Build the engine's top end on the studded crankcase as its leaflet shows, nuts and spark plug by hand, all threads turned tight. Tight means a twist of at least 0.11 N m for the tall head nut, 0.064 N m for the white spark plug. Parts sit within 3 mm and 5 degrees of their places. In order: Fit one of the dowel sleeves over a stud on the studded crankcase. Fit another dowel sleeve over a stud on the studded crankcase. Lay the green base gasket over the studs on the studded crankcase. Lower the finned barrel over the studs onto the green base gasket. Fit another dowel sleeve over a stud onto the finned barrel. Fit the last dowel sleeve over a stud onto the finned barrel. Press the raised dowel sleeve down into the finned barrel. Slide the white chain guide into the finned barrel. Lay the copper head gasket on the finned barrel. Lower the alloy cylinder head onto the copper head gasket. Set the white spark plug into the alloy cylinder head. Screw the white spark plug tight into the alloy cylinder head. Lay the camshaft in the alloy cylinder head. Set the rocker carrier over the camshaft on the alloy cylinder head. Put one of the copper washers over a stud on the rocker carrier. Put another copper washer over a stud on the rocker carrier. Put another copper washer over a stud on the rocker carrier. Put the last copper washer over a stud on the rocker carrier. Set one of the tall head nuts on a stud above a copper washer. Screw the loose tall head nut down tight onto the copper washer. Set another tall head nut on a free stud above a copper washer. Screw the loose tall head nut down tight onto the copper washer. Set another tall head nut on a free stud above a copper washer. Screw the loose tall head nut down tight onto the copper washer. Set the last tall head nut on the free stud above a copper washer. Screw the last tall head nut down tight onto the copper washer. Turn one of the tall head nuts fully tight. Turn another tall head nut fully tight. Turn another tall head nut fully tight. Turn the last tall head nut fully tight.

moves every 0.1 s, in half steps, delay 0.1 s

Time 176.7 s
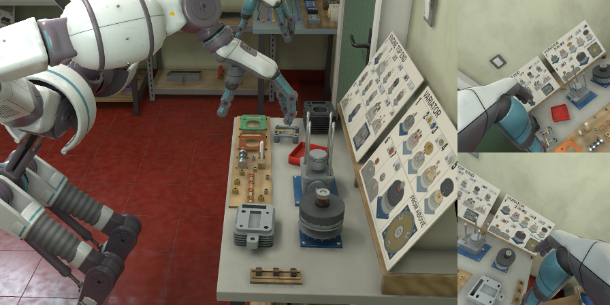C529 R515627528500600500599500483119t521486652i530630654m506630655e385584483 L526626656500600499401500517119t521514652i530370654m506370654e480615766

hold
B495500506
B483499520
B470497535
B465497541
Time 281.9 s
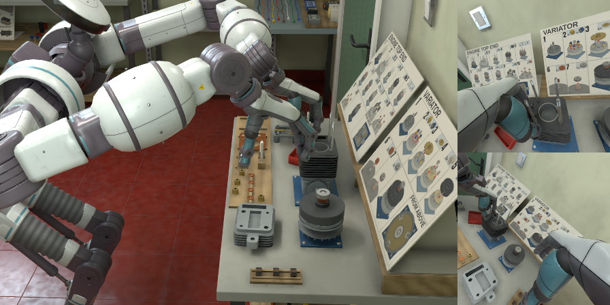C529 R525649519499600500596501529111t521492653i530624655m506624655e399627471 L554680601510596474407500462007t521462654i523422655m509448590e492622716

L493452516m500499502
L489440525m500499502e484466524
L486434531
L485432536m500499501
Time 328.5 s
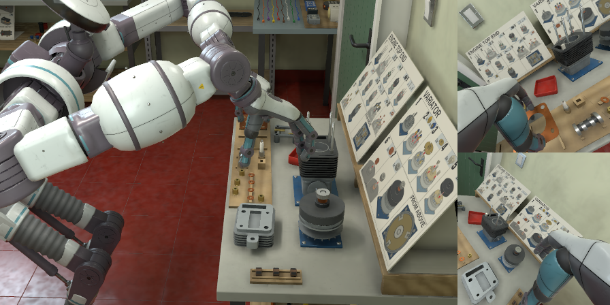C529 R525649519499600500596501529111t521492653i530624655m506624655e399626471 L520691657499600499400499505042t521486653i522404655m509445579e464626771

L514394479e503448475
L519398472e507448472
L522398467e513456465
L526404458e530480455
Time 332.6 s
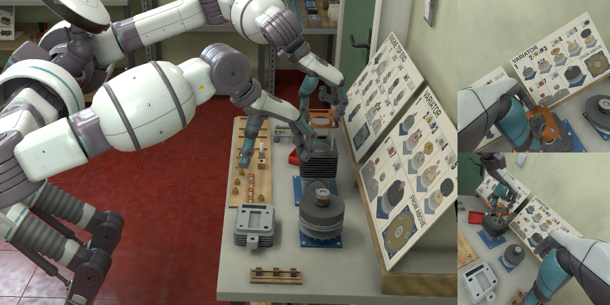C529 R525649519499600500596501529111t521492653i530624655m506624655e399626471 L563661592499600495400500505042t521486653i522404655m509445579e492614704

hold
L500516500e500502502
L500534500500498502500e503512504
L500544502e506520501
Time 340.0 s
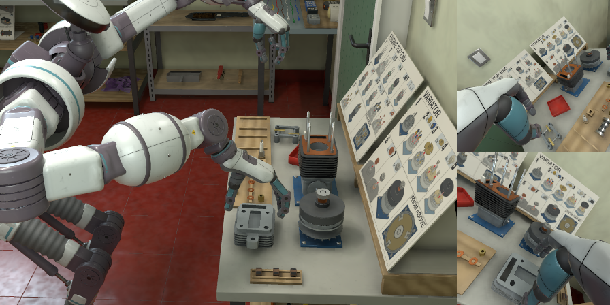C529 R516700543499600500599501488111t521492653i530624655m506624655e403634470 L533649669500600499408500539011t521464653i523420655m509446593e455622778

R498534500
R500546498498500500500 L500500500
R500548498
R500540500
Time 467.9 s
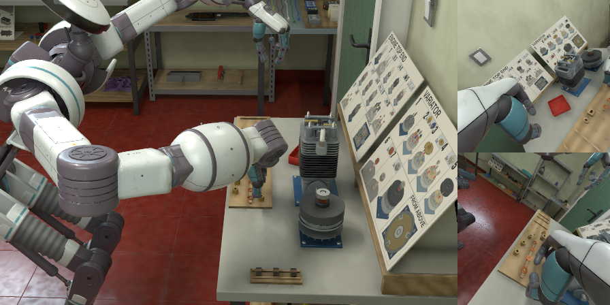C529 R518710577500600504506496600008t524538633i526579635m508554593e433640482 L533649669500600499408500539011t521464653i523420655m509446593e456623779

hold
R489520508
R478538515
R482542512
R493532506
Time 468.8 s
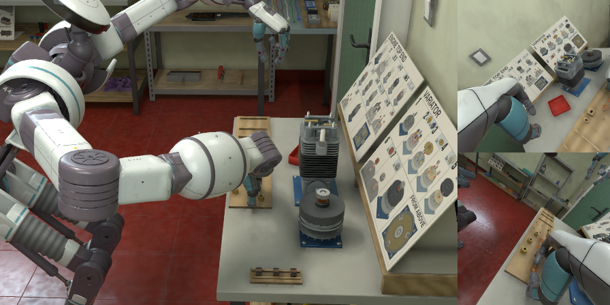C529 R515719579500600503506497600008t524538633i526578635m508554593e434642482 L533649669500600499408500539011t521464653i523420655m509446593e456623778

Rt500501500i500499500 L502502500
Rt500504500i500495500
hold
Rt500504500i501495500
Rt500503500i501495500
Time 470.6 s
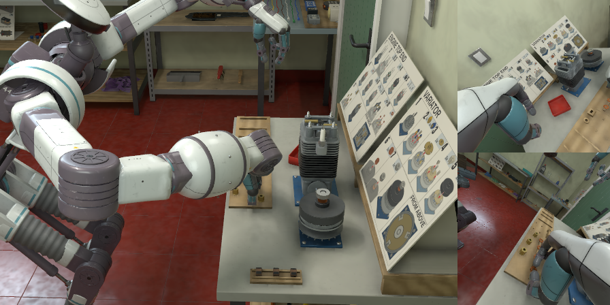C529 R515717579500600503506497600003t524541633i527573635m508554581e433642482 L534649669500600499408500539011t521464653i523420655m509446593e456623778

R500462502m500501502
R500456500500502500500m500500503
R502450500m500500503
R502444502500504500500
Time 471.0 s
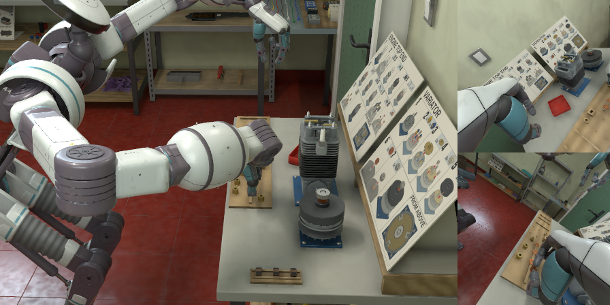C529 R515710579500600503506497600003t524541633i527573635m508555582e432639481 L533649669500600499408500539011t521464653i523420655m509446593e456623778

R502442502500504500500
R502442502500506502500
R504442501500506502500
R504442501500506500500e496484501
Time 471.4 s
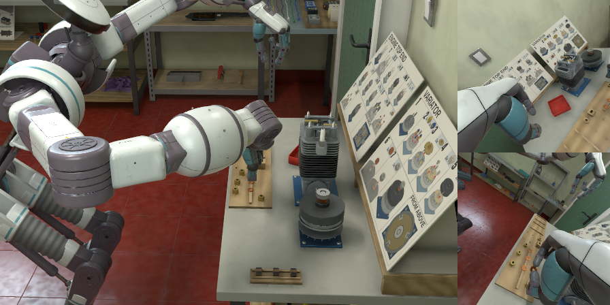C529 R516696580500600504510496599003t524541633i527573635m508555584e431633481 L533649669500600499408500539011t521464653i523420655m509446593e456623778

R506442501500504500500m500499501e498484502
R507442503500504500500e501482504
R509440504500506500500e501476506
R509442504498506500500e504476507
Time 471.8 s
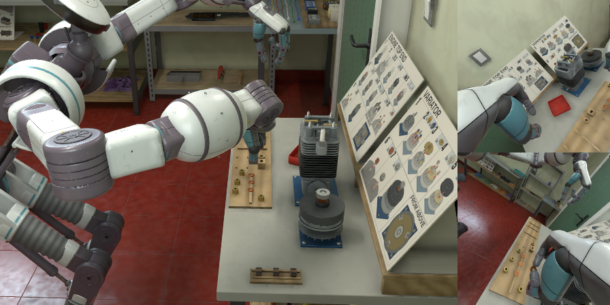C529 R517684580500600504513496599003t524541633i527573635m508554584e430630482 L533649669500600499408500539011t521464653i523420655m509446593e456623778

R511442504500506500500e504478507
R511442504500506500500e506478509
R513442505e508476511
R515444505500504500500e511478512
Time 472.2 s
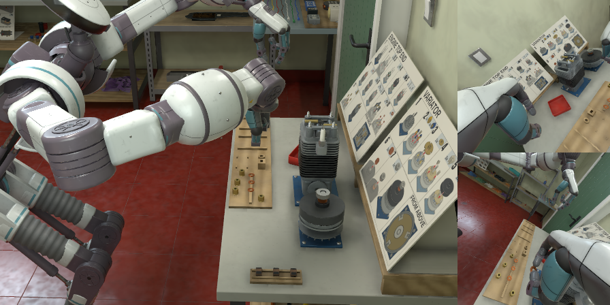C529 R519672581500600503518497598003t524541633i527573635m508554584e431625483 L533649669500600499408500539011t521464653i523420655m509446593e456623778

R518446507500506500500
R522446508500506500500
R524446509500506500500
R524448509500506500500
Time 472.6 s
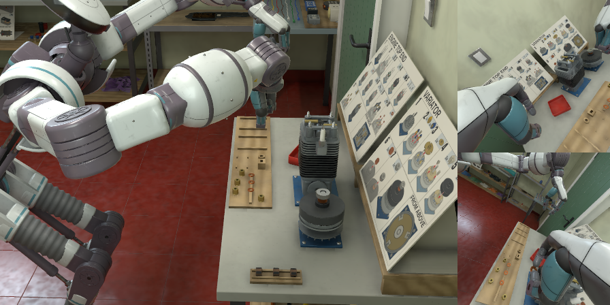C529 R524658582500600504522496597003t524541633i527573635m508554584e434618487 L533649669500600499408500539011t521464653i523420655m509446593e456623778

R527450511500506500500
R533452512500506500500
R537458513
R542464516500504500500 L500500500
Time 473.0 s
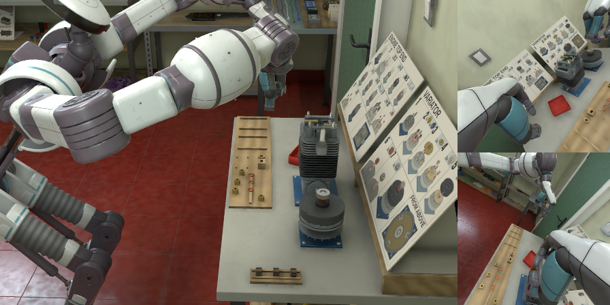C529 R530647585500600504526496596003t524541633i527573635m508554584e439613493 L533649669500600499408500539011t521464653i523420655m509446593e456623778

R548472517500506500500
R551478518500506498500i500497499
R553486518500506498500
R555494519500506500500t500503499e538496535
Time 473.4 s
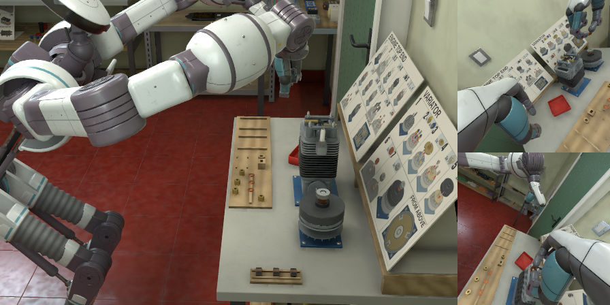C529 R539642588500600504529496596003t524541633i527573636m508554584e445610498 L533649669500600499408500539011t521464653i523420655m509446593e456623778

R555502521500506500500t500502499e538500535
R555510519500506498500t500503499m500501499e535500534
R553518518500506498500i501496498m500501498e533502532
R551524518500506498500t501504499m500501497e530508529
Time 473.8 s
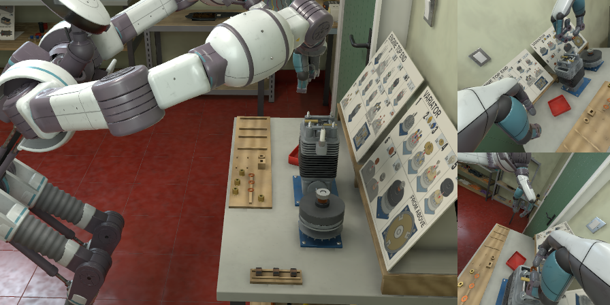C529 R551642592500600504533497594003t524540633i527573636m508554584e453609506 L533649669500600499408500539011t521464653i523420655m509446593e456623778

R547528519500506498500m500500497
R546532517500506498500t501505498i501495497m500500497
R544538516500506498500
R540540514t500503499i500497498
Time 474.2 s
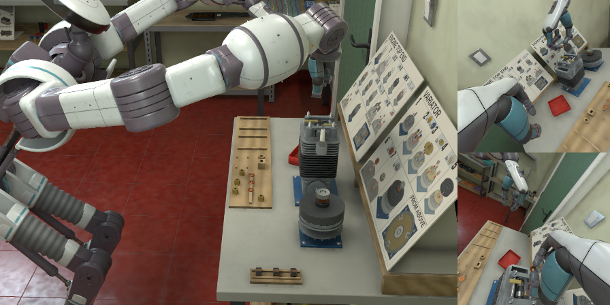C529 R562648596500600504537497593003t525540633i527573636m509555581e460611513 L533649669500600499408500539011t521464653i523420655m509446593e456623778

R533542512500504498500t500504498i500496498
R526542509i501497498
R515538505500502500500i501496498
R509532502
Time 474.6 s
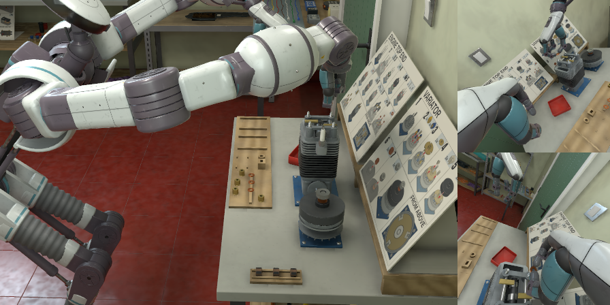C529 R569657599500600503540497592003t524540633i527573635m509555580e465614517 L533649669500600499408500539011t521464653i523420655m509446593e456623778

R504518501t500502499i500498499m500500502
Rm500500503
R500500500500500498500m500500504
hold
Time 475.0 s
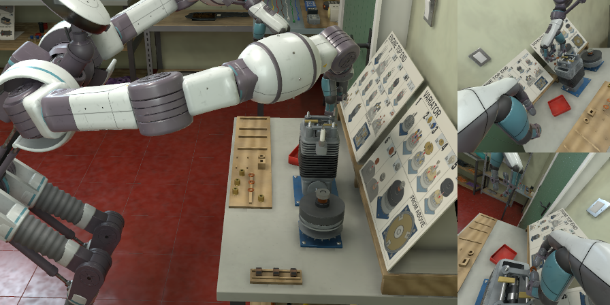C529 R571661599500600503540497591004t524540633i527573635m508555582e466616517 L533649669500600499408500539011t521464653i523420655m509446593e456623778

hold
R502502502
R502504502500502500500
R500506502
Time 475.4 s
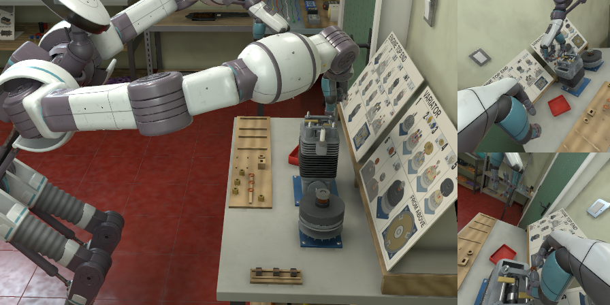C529 R571661599501600503540497591004t524540633i527573635m509555584e466616517 L533649669500600499408500539011t521464653i523420655m509446593e456623778

R500506500
R500508500
R500510500
R500510500
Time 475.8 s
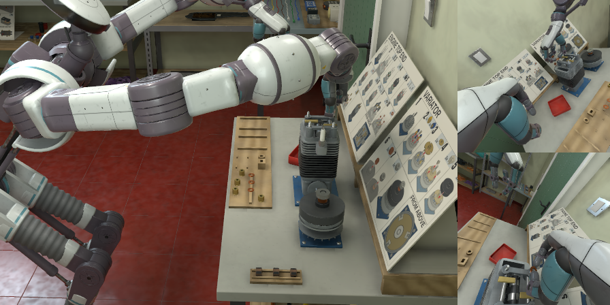C529 R571663599501600503541497591004t524540633i527573635m509555584e466616517 L533649669500600499408500539011t521464653i523420655m509446593e456623778

R500508500
R500508500
R500508500
R500506500
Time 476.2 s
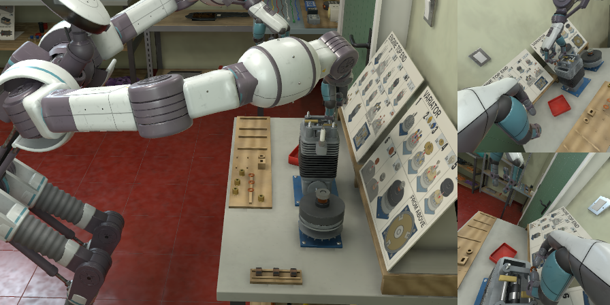C529 R571665599501600503541497591004t524540633i527573635m509555584e466617517 L533649669500600499408500539011t521464653i523420655m509446593e456623778

hold
hold
Rm500500501
Rt500501500i500499500
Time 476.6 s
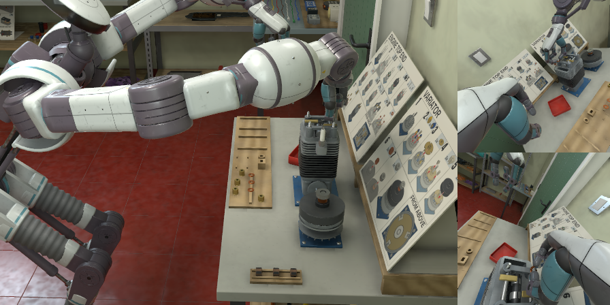C529 R571665599501600503541497591004t524540633i527573635m509555584e466617517 L533649669500600499408500539011t521464653i523420655m509446593e456623778

Rt500499500i500501500m500500499
Rm500500499
Rt500498500i500502500
Rt500496500i499505500m500499504
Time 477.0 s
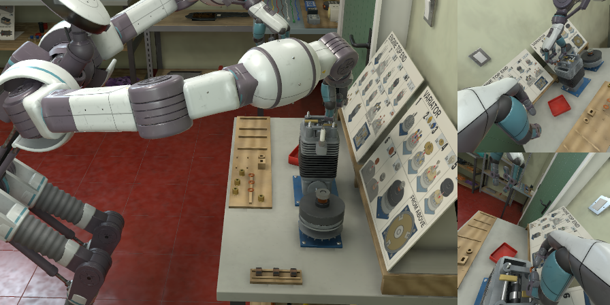C529 R571665599501600503541497591005t524540633i527574635m509555584e466617517 L533649669500600499408500539011t521464653i523420655m509446593e456623778

Rt500498500m500499506
Rm500500507
R500498500m500500505
R500482500
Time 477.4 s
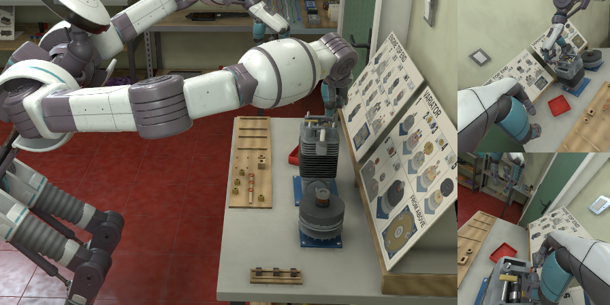C529 R571665599501600503541497591009t524537633i526578635m509554590e466617517 L533649669500600499408500539011t521464653i523420655m509446593e456623778

R500464500m500500502
R500452500
R500456500
R500472500
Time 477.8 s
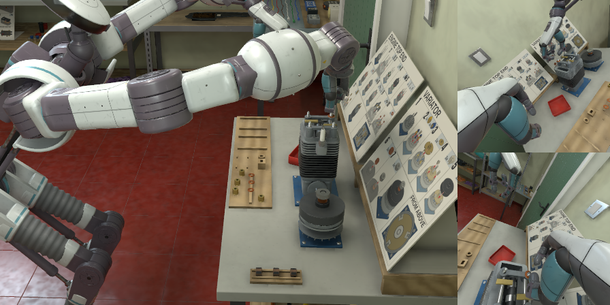C529 R571658599501600503541497591009t524537633i526579635m509554593e466615518 L533649669500600499408500539011t521464653i523420655m509446593e456623778

hold
hold
hold
hold
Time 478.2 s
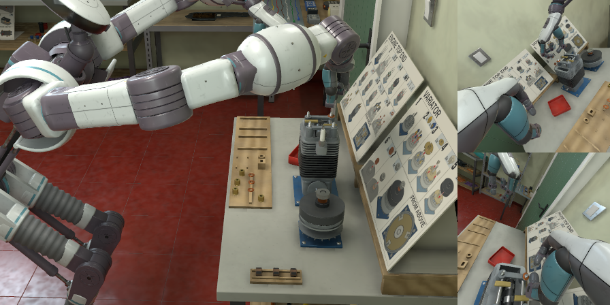C529 R571655599501600503541497591009t524537633i526579635m509554593e466613518 L533649669500600499408500539011t521464653i523420655m509446593e456623778

hold
R500500502
R500500502
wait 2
R478484494500498500500
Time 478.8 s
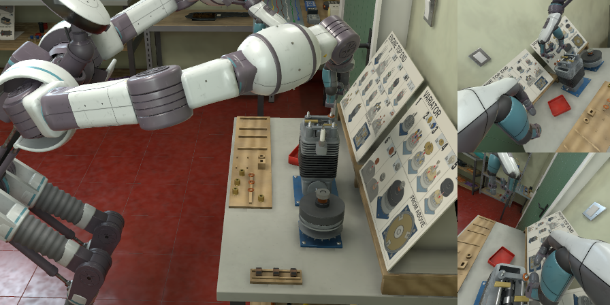C529 R571655599501600503541497591009t524537633i526579635m509554593e466613519 L533649669500600499408500539011t521464653i523420655m509446593e456623778

R455470489500496500500
R431458483500494498500
R414458481500492500500
R403470477500490502500
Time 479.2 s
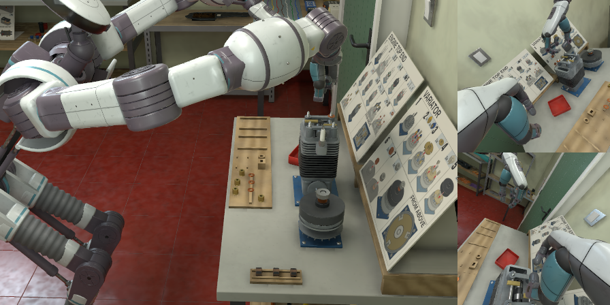C529 R558648596502600503537497593009t524537633i526579635m509554593e457610510 L533649669500600499408500539011t521464653i523420655m509446593e456623778

R399488476500488502500
R401512475500486502500
R405534476500486502500
R418558480501488504500e454540446
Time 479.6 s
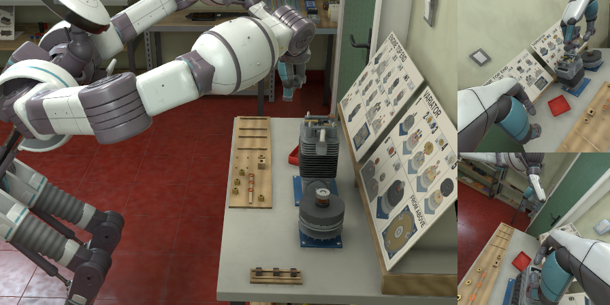C529 R539648592502600503530497595009t524537633i526579635m509554593e447610500 L533649669500600499408500539011t521464653i523420655m509446593e456623778

R431576483501488504500
R446592486500488502500
R459600490500488502500
R470604492500488502500
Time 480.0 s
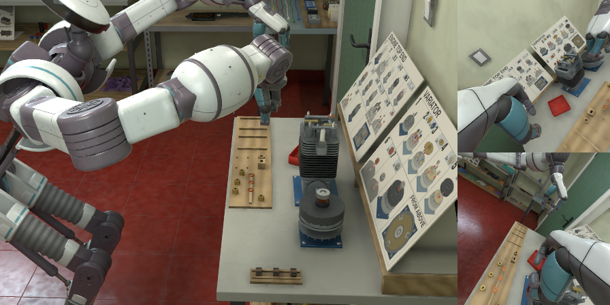C529 R525665589502600503521497598009t524537633i526579635m509554593e438619489 L533649669500600499408500539011t521464653i523420655m509446593e456623779

R476606495500488502500
R481606496500488502500e502548489
R487606497500488502500e504550491
R491604498500488500500
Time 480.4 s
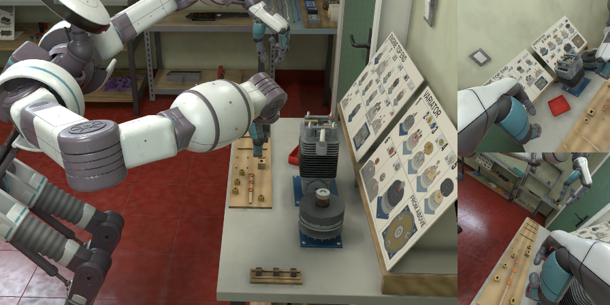C529 R520691588500600503511497599009t524537633i526579635m509554593e437631485 L533649669500600499408500539011t521464653i523420655m509446593e456623778

R495598497500490500500
R496582499500494500500
R498562500502496500500
R498532500
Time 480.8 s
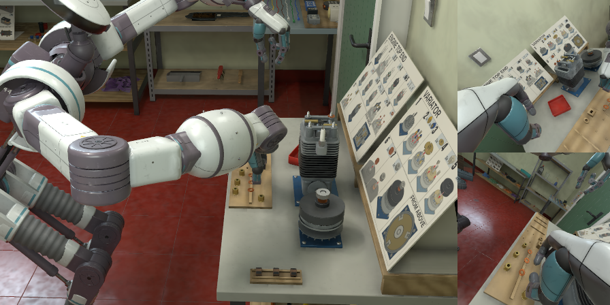C529 R519709587500600504506496600009t524537633i526579635m509554593e439637486 L533649669500600499408500539011t521464653i523420655m509446593e456623778

R500510500
hold
hold
R489520506498500500500
R480538512
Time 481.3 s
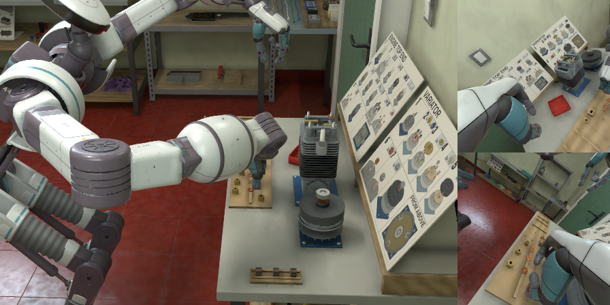C529 R519710587500600504506496600009t524537633i526579635m509554593e439638486 L533649669500600499408500539011t521464653i523420655m509446593e456623778

R484542509
R493534504
R498520500
R500506502
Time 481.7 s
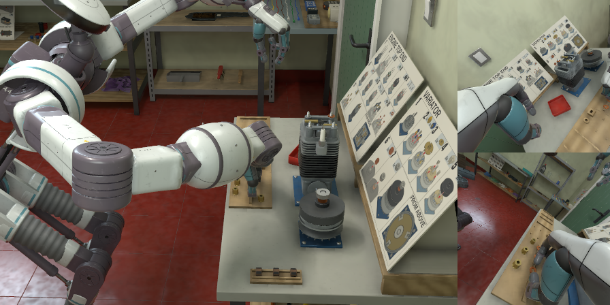C529 R516718589500600503506497600009t524537633i526579635m509554593e439640486 L533649669500600499408500539011t521464653i523420655m509446593e456623778

hold
hold
Rt500501500i500498500
R500502500t500505500i501495500
hold
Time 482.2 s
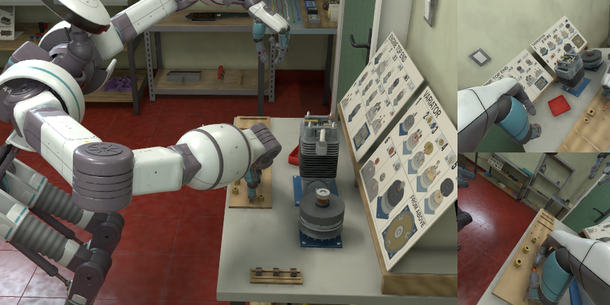C529 R516719589500600503506497600008t524538633i526578635m509554593e440640486 L533649669500600499408500539011t521464653i523420655m509446593e456623778

Ri501495500
Rt500503500i500495500
R502504500t500499499i500498499
Rt500502498i500497498m500500497
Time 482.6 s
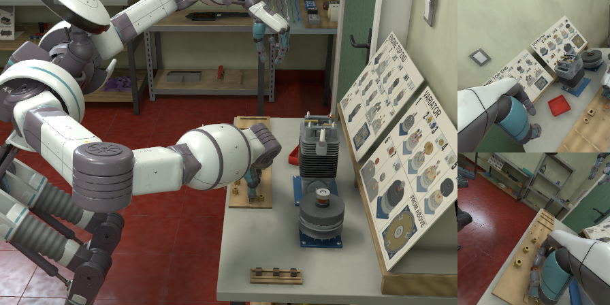C529 R515718590500600503506497600003t524541634i527574636m509554593e440640486 L533649669500600499408500539011t521464653i523420655m509446593e456623778

R502504498t501503498i501496498m500499496
Ri501497498
Rt501505498i501495498m500500496
R500502500m500500496
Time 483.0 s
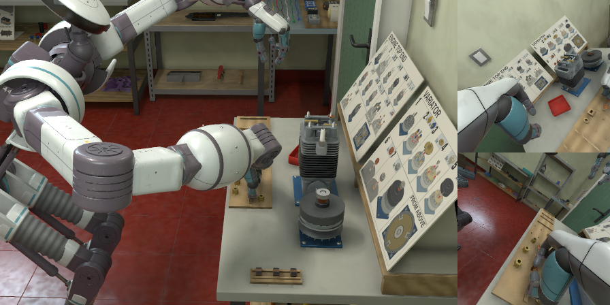C529 R516719589500600503506497600003t525540633i527573635m509553589e440640486 L533649669500600499408500539011t521464653i523420655m509446593e456623778

hold
Rm500500496
R500498500
R500492500m500500496
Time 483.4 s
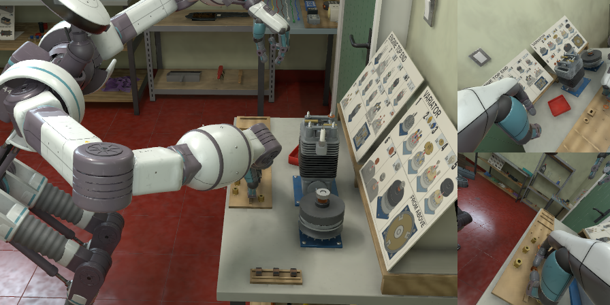C529 R516719589500600503506497600003t525540633i527573635m509554585e440640486 L533649669500600499408500539011t521464653i523420655m509446593e456623778

R500484500t500504499i501496499m500500496
R500476500500502500500t500503499i500497499m500501498
R500470500t500502500i500498499m500501501
R500464500500504500500m500501503
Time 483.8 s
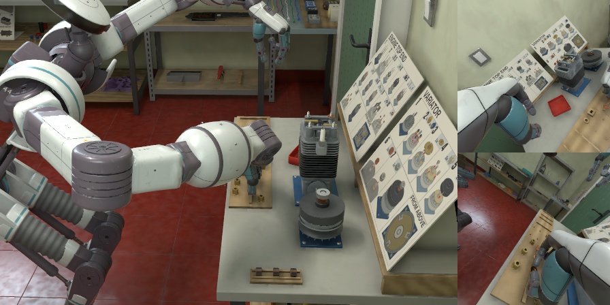C529 R516715589500600503506497600003t524540633i527573636m509554580e439638485 L533649669500600499408500539011t521464653i523420655m509446593e456623778

R502458500500506500500t500502499m500500503
R502450500500510500500
R502444500500514500500
R502442500500516500500
